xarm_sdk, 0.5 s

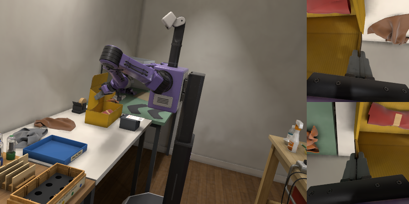R 504 -244 195, 43 16 -89, -35 94 -1, 6. L 474 92 191, 72 -16 -68, 23 97 1, 5. Base. Camera -161 1491 554, 19 -96 -22, -96 -23 17
right.set_servo_cartesian([503.9, -244.1, 195.1, -179.4, 27.5, -159.0])
right.set_gripper_position(58)
left.set_servo_cartesian([473.8, 92.2, 190.9, 178.9, 47.5, 165.7])
left.set_gripper_position(42)
base.move(0.0, 0.0, 0.0)

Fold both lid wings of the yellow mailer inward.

right.set_servo_cartesian([500.1, -230.0, 194.9, -179.9, 27.6, -173.6])
right.set_gripper_position(67)
left.set_servo_cartesian([472.3, 74.6, 190.7, 179.6, 47.5, 180.8])
left.set_gripper_position(65)
